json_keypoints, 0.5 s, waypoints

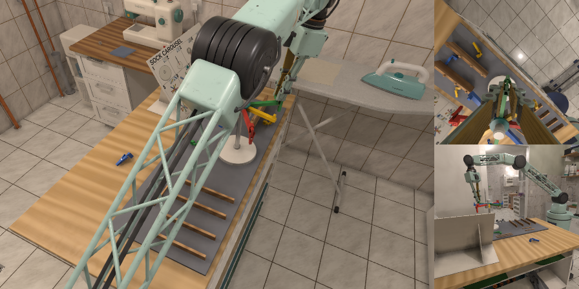R 950 -274 1123, -10 14 -98, -90 -43 3, 14. Base. Camera 70 -247 1726, 68 15 -72, 24 -97 3
{"arm": {"points": [962.1, -290.7, 1240.9, 964.8, -266.5, 1122.2, 934.3, -281.1, 1123.4]}, "base": [0.0, 0.0, 0.000]}

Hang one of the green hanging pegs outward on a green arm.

{"arm": {"points": [961.0, -290.8, 1234.6, 958.8, -269.5, 1116.1, 940.8, -278.1, 1116.6]}, "base": [0.1, -0.1, 0.000]}
